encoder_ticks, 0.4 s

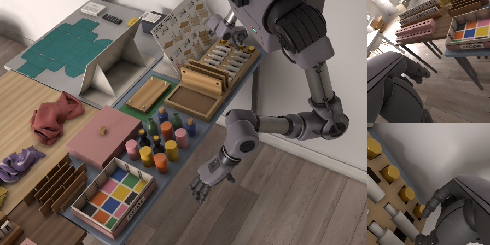R joints -54 34 81 28 -73 135, -169 -535 103, -27 30 -91, -79 -61 3, 14, tips 15 26 124, 22 67 125, 5 44 74, -11 40 66, -27 37 60. L joints -22 12 136 8 -80 0, 333 301 322, -6 7 -100, -99 13 7, 96, tips 15 12 123, 26 -105 124, 5 -106 125, -16 -106 122, -40 -102 103. Torso joints 727. Base. Camera 564 931 1377, -17 -65 -75, -93 35 -9
1437,2434,2974,2363,1220,3582,14,15,26,124,22,67,125,5,44,74,-11,40,66,-27,37,60,1799,2186,3595,2141,1136,2051,96,15,12,123,26,-105,124,5,-106,125,-16,-106,122,-40,-102,103,727,0,0,2048

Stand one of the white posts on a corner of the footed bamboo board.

1538,2377,2801,2342,1257,3528,14,15,26,124,22,67,125,5,44,74,-11,40,66,-27,37,60,1798,2186,3595,2141,1136,2051,96,15,12,123,26,-105,124,5,-106,125,-16,-106,122,-40,-102,103,727,0,0,2048
